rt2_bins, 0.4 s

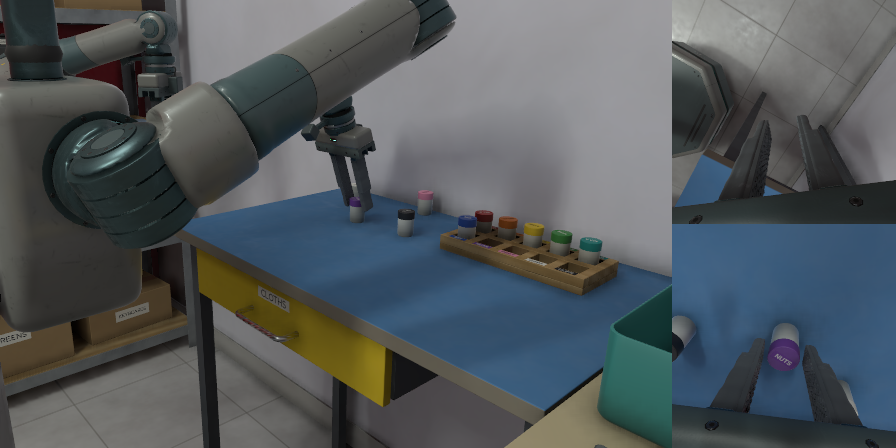R 655 36 823, 31 -1 -95, -1 100 -1, 43. L 422 432 906, 0 0 -100, 77 64 0, 30. Base. Camera -170 -836 1155, 63 72 -30, 75 -66 1

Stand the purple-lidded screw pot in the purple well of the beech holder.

0 129 128 128 128 126 128 176 128 128 128 128 128 128 195 128 128 128
